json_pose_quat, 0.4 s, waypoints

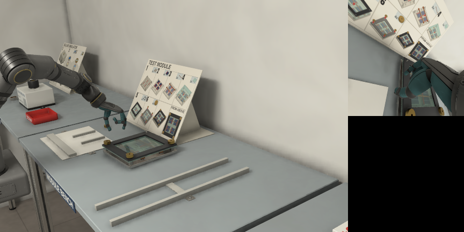R 541 2 72, 0 0 -100, 90 -43 0, 26, tips 13 13 104, 13 66 105, 5 37 62. Base. Camera -25 -1369 565, 49 82 -30, 84 -54 -8
{"arm": {"position": [0.541, 0.002, 0.072], "rotation": [0.002, 0.845, 0.534, -0.001], "gripper": 0.026, "thumb": [0.013, 0.013, 0.104], "index": [0.013, 0.066, 0.105], "middle": [0.005, 0.037, 0.062]}, "base": [0.000, 0.000, 0.000]}

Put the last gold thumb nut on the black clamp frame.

{"arm": {"position": [0.585, 0.177, 0.063], "rotation": [0.001, 0.738, 0.675, 0.002], "thumb": [0.013, 0.012, 0.104]}}
